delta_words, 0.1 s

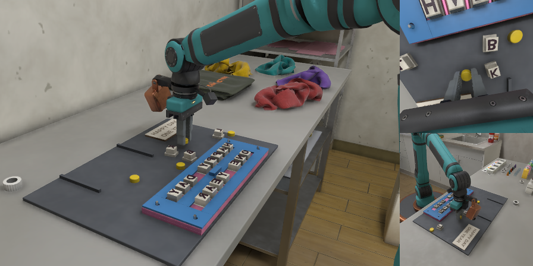R -27 400 881, 0 100 0, -47 0 -88, 21. Camera 437, 1 40 92, 100 -4 0

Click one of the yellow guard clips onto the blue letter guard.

R right 27 up 28 away 2 close 21
